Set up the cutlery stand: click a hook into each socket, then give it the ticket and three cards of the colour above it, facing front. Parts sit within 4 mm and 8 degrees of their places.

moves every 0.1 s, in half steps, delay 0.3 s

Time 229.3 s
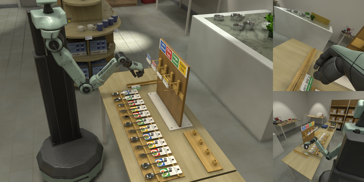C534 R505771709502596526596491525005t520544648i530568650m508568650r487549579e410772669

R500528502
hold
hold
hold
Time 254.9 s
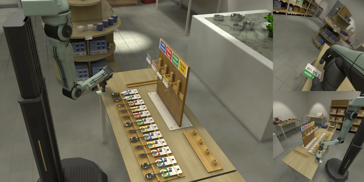C534 R436794695498600504465495593033t521521632i521592634m508553590r487549579e405731594

R502520502
R502516502
R500514502
R500512500
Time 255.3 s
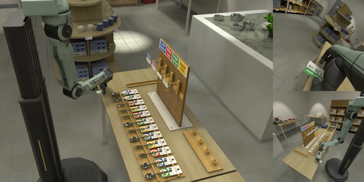C534 R436799695499600503465497594033t521521632i521592634m508553590r487549579e405731596

R498516500
R498518500
R498518500t500499502
hold
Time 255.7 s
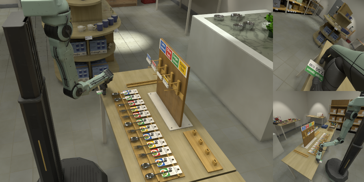C534 R436801695499600503465497594032t521521631i521592634m508553590r487549579e406731596

Rt500502498i500498497
R498520500t501505498i501495497
hold
Rt501504500i501495500
R498514498i501496501
Rt500504501i500496501
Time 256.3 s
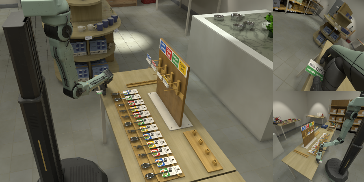C534 R436802696500600503466497594029t521523628i522590630m508553590r487549579e406731596

Rt500500501i500499500m500500499
Rt500503500i500497499m500500497r500500498
Rm500499496r500500496
Rm500500496
Rm501500496r500500497
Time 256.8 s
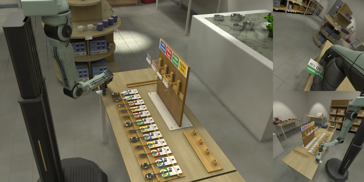C534 R436802696499600504465496594025t522525628i522587630m508553590r487549579e406731596

R498512498m501500496r500500497
R498508498
R498502498m500500496r500501497
R500496498
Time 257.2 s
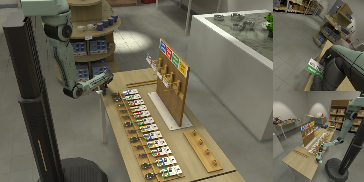C534 R436802696499600503465497594025t522526628i522587630m508553585r487549575e406731597

R504490500i501496499m500500497r500501497
R508486501i501495499m500501498
R510484503t500503499r500501498
R511486505
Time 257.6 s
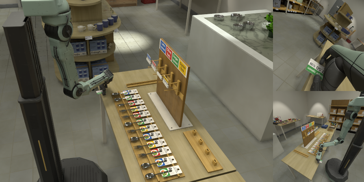C534 R436801696499600503465497594025t522526628i522587630m508553580r487550572e406731596

R508490503
R506496501
R504498500
hold
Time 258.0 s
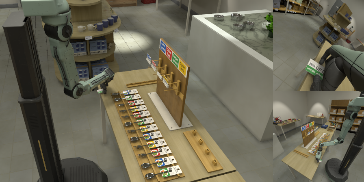C534 R438798696499600503465496594025t522526629i523587630m508554578r486551569e406731597

hold
hold
R498498498500504500500
R498496496500508500500
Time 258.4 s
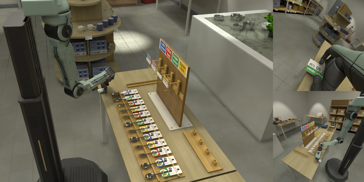C534 R439798696499600503465497594025t522526629i523587630m508554578r486551569e407731597

R495492494498512498500
R495488494498516498500
R495486492498522498500
R493486491498526500500
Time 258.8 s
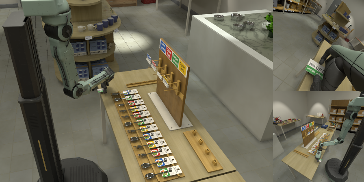C534 R439797696499600503469497595025t522526629i523587630m508554578r486551569e406731596

R493488493500528500500
R495492492500532498500
R497494494500534498500
R498498496500534500500
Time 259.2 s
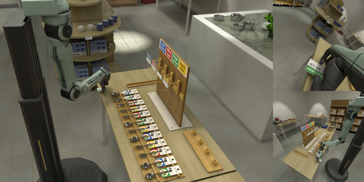C534 R438794694500600501487499599025t522526629i523587630m508554578r486551569e402731591

R498502498500536500500
R498504498502538500500
R500504498502538500500
R500504498502538498500
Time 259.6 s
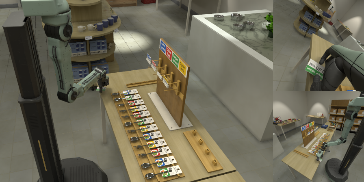C534 R437793693501600501513499599025t522526629i523587630m508554578r486551569e399731586

R500504498502538498500
R498504498502538500500
R498504498502538500500
R500506498502538500500
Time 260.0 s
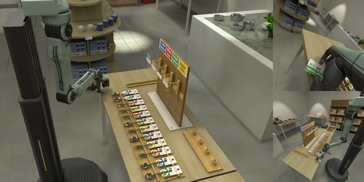C534 R437794692502600502541498591025t522526629i523587630m508554578r486551569e398731582

R500506498500538500500
R498504500500538500500
R498504500502538500500
R500504500502538500500
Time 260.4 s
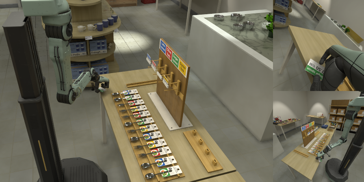C534 R437795692503600503566496575025t522526629i523587630m508554578r486551569e398731581

R500504498500538500500
R500504498500538500500
R498506498500538500500
R498504498500538500500
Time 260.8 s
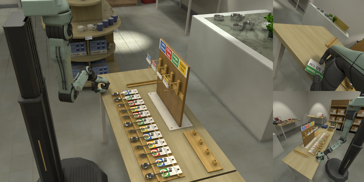C534 R437796692503600503585496553025t522526629i523587630m508554578r486551569e399731585

R500504500502538500500
R500504500502538500500
R500504498500538500500
R498504498500536500500
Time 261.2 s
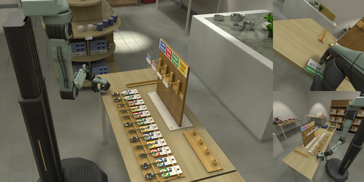C534 R437797691504600503596495526025t522526629i523587630m508554578r486551569e400731592

R498504498500536500500
R500504500500538500500
R500504500500538500500
R500504498500536500500
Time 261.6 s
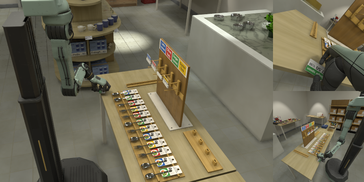C534 R436798691505600503600495497025t522526629i523587630m508554578r486551569e400731600

R498504498500532500500
R498502500500528500500
R500502500500520500500
R502502498500512500500
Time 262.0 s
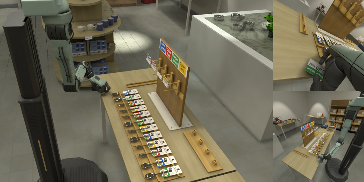C534 R436799691506600502595495469025t522526629i523587630m508554578r486551569e400729609

R500500500
hold
hold
R498502500
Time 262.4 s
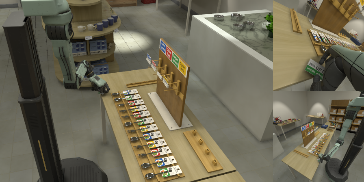C534 R436799691507600502590495456025t522526629i523587630m508554578r486551569e400728615

R494504501
R488506501
R486508501502500500500
R492508501
R498510500
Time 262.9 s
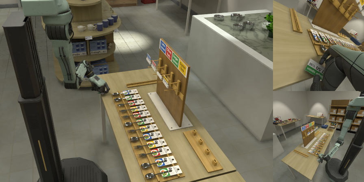C534 R436800691507600501590495457025t522526629i523587630m508554578r486551569e400728615

R500508500
R500504500i500497500
R500504500t500501500i500499500
Rt500499500i500501500
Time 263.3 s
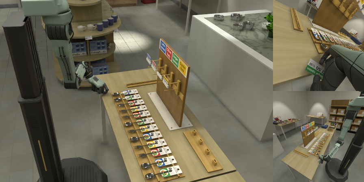C534 R434802691507600502590495456025t522526629i523587630m508554578r486551569e400727615

R502506500i500501500
Rt500498500i500502500
Rt500498501
Rt500498501i500503501
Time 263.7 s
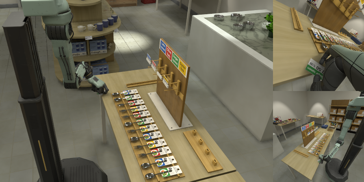C534 R434802691507600502590495457025t522526628i522587630m508554578r486551569e400727615

R500502500t498494505i498507507m500500501r500500501
R500498498t499495505i498509508m500499505r500498505
R502496498t499497504i498510509m500499508r500498507
R502496496t499500501i498509506m500499508r500499507
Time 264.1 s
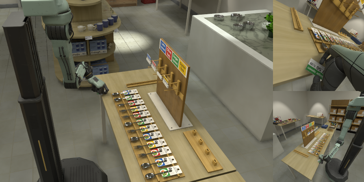C534 R434802691507600502590495456027t522524629i523587629m508554578r486551569e400727616

R497488494i498508504m500500506r500500505
R489476493i498506502r500500503
R484460496t501500500i500499498
R480454496i501495496
